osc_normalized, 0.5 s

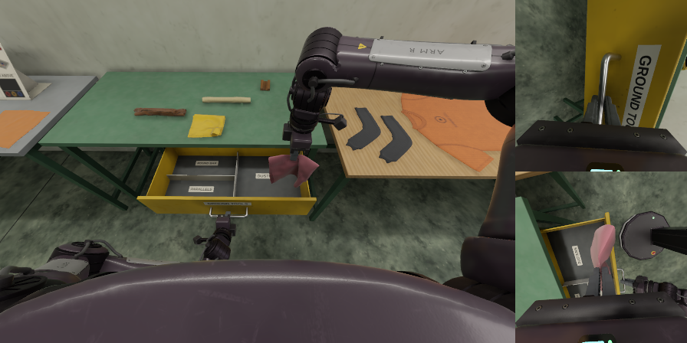R 469 -114 1072, 0 0 -100, -99 10 0, 3. L 381 128 764, 79 -1 -61, 61 0 79, 12. Base. Head 0 56. Camera 127 0 1493, 55 0 -83, 0 -100 0

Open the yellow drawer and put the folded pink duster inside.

[0.002, 0.000, -0.001, 0.000, 0.000, 0.000, 1.00, -0.095, 0.000, -0.001, 0.000, 0.000, 0.000, 0.88, 0.000, 0.000, 0.000, 0.000, 0.000]
